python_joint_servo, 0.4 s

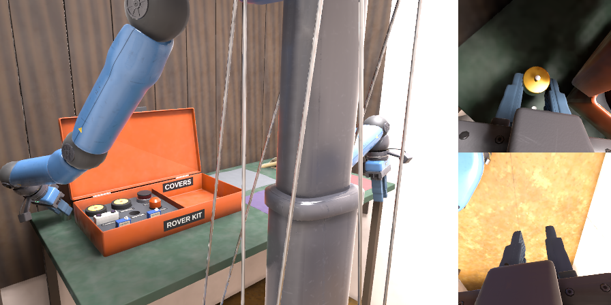R joints 80 -12 124 -9 -108 -103, 97 -502 103, -13 -10 -99, 34 -94 5, 30. L joints 33 33 44 43 -74 -92, 624 393 38, 45 -49 -75, -74 -67 -1, 31. Torso joints 735. Base. Camera -545 418 492, 85 -48 -24, -49 -87 1
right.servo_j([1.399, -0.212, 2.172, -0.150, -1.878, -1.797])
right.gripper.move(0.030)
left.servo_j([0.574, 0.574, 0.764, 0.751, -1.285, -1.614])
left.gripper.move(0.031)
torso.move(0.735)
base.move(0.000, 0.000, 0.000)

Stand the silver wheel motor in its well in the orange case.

right.servo_j([1.401, -0.211, 2.171, -0.150, -1.878, -1.799])
left.servo_j([0.643, 0.412, 1.108, 0.725, -1.396, -1.460])
left.gripper.move(0.000)
